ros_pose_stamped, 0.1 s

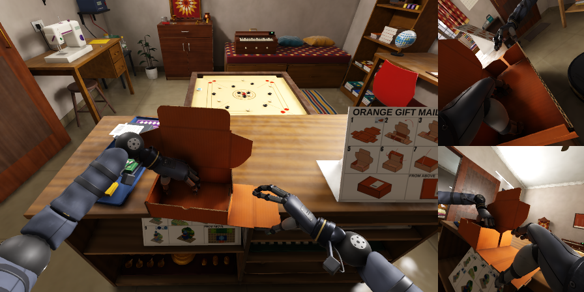R 456 -127 38, 30 76 -58, 65 28 71, 96, tips 15 -13 123, 21 104 125, 4 107 125, -13 107 122, -28 104 102. L 541 123 21, 1 -9 -100, 0 100 -9, 73, tips 15 -3 124, 21 -91 125, 4 -91 126, -12 -92 122, -27 -91 108. Base. Head 0 40. Camera 136 0 555, 77 0 -64, 0 -100 0
right_pose: {position: {x: 0.4563, y: -0.1272, z: 0.0376}, orientation: {x: -0.387, y: -0.799, z: -0.459, w: 0.032}}
right_gripper: {position: 0.0960}
right_thumb: {thumb_x: 0.0151, thumb_y: -0.0127, thumb_z: 0.1228}
right_index: {index_x: 0.0211, index_y: 0.1041, index_z: 0.1248}
right_middle: {middle_x: 0.0035, middle_y: 0.1066, middle_z: 0.1254}
right_ring: {ring_x: -0.0131, ring_y: 0.1073, ring_z: 0.1218}
right_little: {little_x: -0.0285, little_y: 0.1042, little_z: 0.1023}
left_pose: {position: {x: 0.5413, y: 0.1227, z: 0.0211}, orientation: {x: -0.001, y: 0.999, z: -0.043, w: 0.004}}
left_gripper: {position: 0.0728}
left_thumb: {thumb_x: 0.0150, thumb_y: -0.0032, thumb_z: 0.1245}
left_index: {index_x: 0.0210, index_y: -0.0909, index_z: 0.1253}
left_middle: {middle_x: 0.0039, middle_y: -0.0911, middle_z: 0.1256}
left_ring: {ring_x: -0.0122, ring_y: -0.0919, ring_z: 0.1218}
left_little: {little_x: -0.0273, little_y: -0.0915, little_z: 0.1084}
base: {forward: 0.0000, left: 0.0000, turn_left: 0.000}
head: {pan: 0.001, tilt: 0.698}

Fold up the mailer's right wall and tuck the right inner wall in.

right_pose: {position: {x: 0.4559, y: -0.1270, z: 0.0376}, orientation: {x: -0.387, y: -0.799, z: -0.459, w: 0.032}}
right_thumb: {thumb_x: 0.0148, thumb_y: -0.0120, thumb_z: 0.1234}
right_index: {index_x: 0.0212, index_y: 0.1063, index_z: 0.1245}
right_middle: {middle_x: 0.0036, middle_y: 0.1068, middle_z: 0.1254}
right_ring: {ring_x: -0.0130, ring_y: 0.1072, ring_z: 0.1219}
left_pose: {position: {x: 0.5409, y: 0.1228, z: 0.0210}, orientation: {x: -0.001, y: 0.999, z: -0.045, w: 0.004}}
left_gripper: {position: 0.0733}
left_thumb: {thumb_x: 0.0150, thumb_y: -0.0022, thumb_z: 0.1245}
left_index: {index_x: 0.0209, index_y: -0.0911, index_z: 0.1255}
left_middle: {middle_x: 0.0039, middle_y: -0.0910, middle_z: 0.1256}
left_ring: {ring_x: -0.0123, ring_y: -0.0925, ring_z: 0.1218}
left_little: {little_x: -0.0277, little_y: -0.0931, little_z: 0.1083}
base: {forward: -0.0001, left: 0.0000, turn_left: 0.000}
